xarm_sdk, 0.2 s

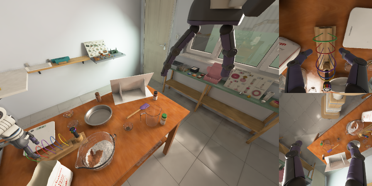R 334 -124 614, 0 0 -100, 0 100 0, 126, tips 0 -74 146, 0 74 147. L 343 577 131, 3 -3 -100, 75 66 0, 74, tips 0 46 146, 0 -45 147. Base. Head 1 38. Camera 101 6 726, 79 2 -62, 3 -100 0
right.set_servo_cartesian([334.3, -123.7, 613.6, -180.0, -0.1, 180.0])
right.set_gripper_position(850)
right.move_thumb(0.0, -74.4, 146.1)
right.move_index(0.0, 73.7, 146.7)
left.set_servo_cartesian([343.1, 576.7, 131.3, -179.9, 2.5, 131.4])
left.set_gripper_position(501)
left.move_thumb(0.0, 45.9, 146.3)
left.move_index(0.0, -45.0, 146.9)
base.move(0.0, 0.0, 0.0)
head.move(1.4, 37.9)

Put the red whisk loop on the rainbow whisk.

right.set_servo_cartesian([334.4, -124.0, 613.6, -180.0, -0.1, 180.0])
right.move_index(0.0, 73.6, 146.8)
left.set_servo_cartesian([343.7, 576.1, 116.3, -180.1, 2.6, 131.4])
left.set_gripper_position(505)
left.move_thumb(0.0, 46.1, 146.4)
left.move_index(0.0, -45.3, 146.9)
base.move(0.0, 0.2, 0.0)
